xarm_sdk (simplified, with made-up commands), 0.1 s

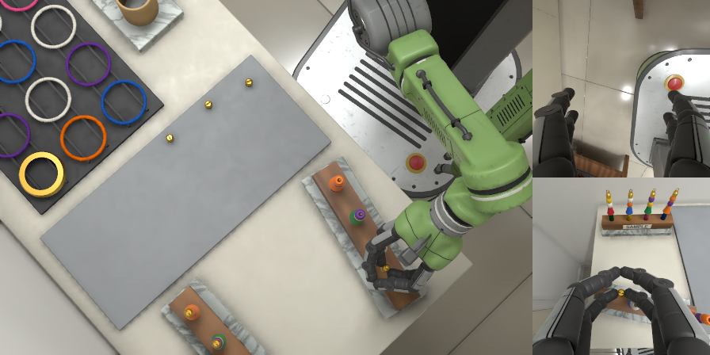R 462 146 931, 63 -12 -77, -19 -98 0, 0, tips 18 -7 146, 18 6 146, -18 11 147, -18 -12 147. L 140 240 393, -2 20 -98, 0 -98 -20, 126, tips 18 74 147, 18 -74 147, -18 -74 147, -18 74 147. Base. Camera 589 38 2146, -11 -9 -99, -59 81 0
right.set_servo_cartesian([462.0, 146.3, 931.1, 179.7, -40.1, -10.7])
right.set_gripper_position(0)
right.move_thumb(18.4, -7.2, 146.1)
right.move_index(18.4, 5.9, 145.7)
right.move_middle(-18.4, 11.5, 146.8)
right.move_ring(-18.4, -12.1, 146.8)
left.set_servo_cartesian([139.5, 239.9, 392.6, -168.2, 1.0, 0.3])
left.set_gripper_position(850)
left.move_thumb(18.4, 74.0, 146.6)
left.move_index(18.4, -74.1, 146.5)
left.move_middle(-18.4, -74.1, 146.5)
left.move_ring(-18.4, 74.1, 146.5)
base.move(0.0, 0.0, 0.0)

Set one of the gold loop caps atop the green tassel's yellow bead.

right.set_servo_cartesian([451.8, 173.1, 936.2, 179.9, -39.9, -11.0])
right.move_thumb(18.4, -4.7, 144.9)
right.move_index(18.4, 2.4, 144.1)
right.move_middle(-18.4, 4.9, 144.3)
right.move_ring(-18.4, -5.6, 144.2)
left.set_servo_cartesian([139.4, 239.6, 392.7, -168.2, 1.0, 0.3])
base.move(-0.1, 0.3, 0.0)
